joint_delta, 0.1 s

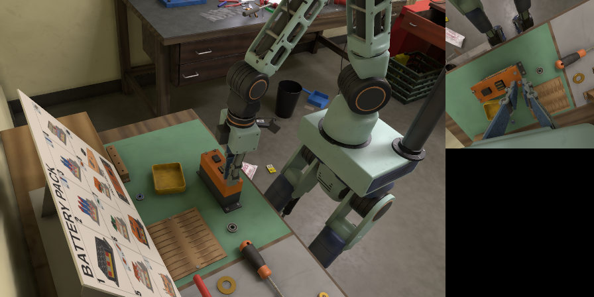R joints 28 15 25 130 -11 36 15, 382 -34 124, 0 0 -100, 18 98 0, 13. Torso joints 371. Base. Camera 790 469 795, -44 -60 -67, -85 51 11

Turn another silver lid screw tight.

R569510576500465504237500 B500500500
